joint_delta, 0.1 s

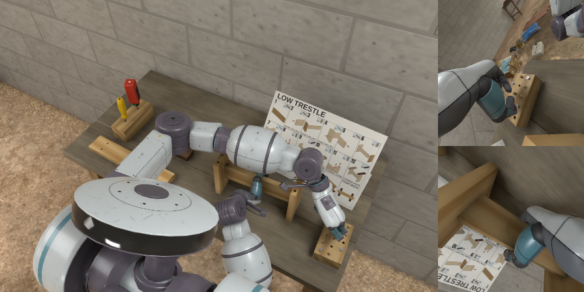R joints 41 10 -42 125 156 77 38, 676 20 98, 98 8 16, 16 2 -99, 25, tips 22 29 150, 30 81 151, 7 66 151. L joints 106 14 -88 95 101 -51 -58, 593 -270 81, 16 -22 -96, 58 81 -8, 3, tips 24 -42 133, 27 -75 136, 9 -54 93. Torso joints 408. Base. Camera -73 -300 1222, 53 36 -77, 51 -86 -4

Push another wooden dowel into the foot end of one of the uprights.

R501501499500498501498485t503543485i499484497m500492497 L498501499502497502501501t500500500i500500500m501500500
